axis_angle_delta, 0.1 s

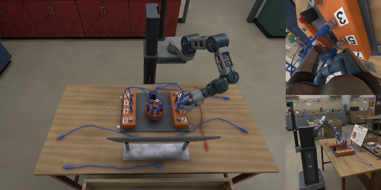R 1 -594 132, -76 -6 -64, 18 -98 -12, 10, tips 0 -17 160, -15 0 130, 0 12 155, 23 0 97. Base. Camera -253 -1186 990, 1 62 -78, 100 -2 0

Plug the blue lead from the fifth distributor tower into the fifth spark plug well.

position: 0.0 0.0 -0.2; rotation: -0.64 -0.73 0.24 0.1; gripper: 0.0; thumb: 0.0 1.5 -0.7; index: -0.2 0.0 -0.2; middle: 0.0 -2.0 -1.2; ring: 0.1 0.0 0.2
base: 0.0 0.0 0.0
